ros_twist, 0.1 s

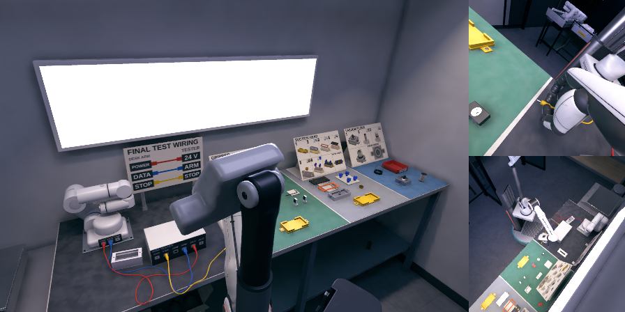R 409 -364 10, -1 -9 -100, -99 16 -1, 0, tips 25 54 153, 27 79 156, 9 63 90, -14 60 80, -31 59 73. Base. Camera -213 385 921, 59 -68 -42, -75 -66 2

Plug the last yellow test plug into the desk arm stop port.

twist: {linear: {x: 0.000, y: -0.006, z: 0.079}, angular: {x: 0.00, y: 0.00, z: 0.00}}
gripper: {position: 0.000}
thumb: {thumb_x: 0.000, thumb_y: 0.000, thumb_z: 0.000}
index: {index_x: 0.000, index_y: 0.000, index_z: 0.000}
middle: {middle_x: 0.000, middle_y: 0.006, middle_z: -0.009}
ring: {ring_x: -0.009, ring_y: 0.015, ring_z: -0.007}
little: {little_x: 0.000, little_y: 0.000, little_z: 0.000}
cmd_vel: {linear: {x: 0.000, y: 0.000}, angular: {z: 0.00}}
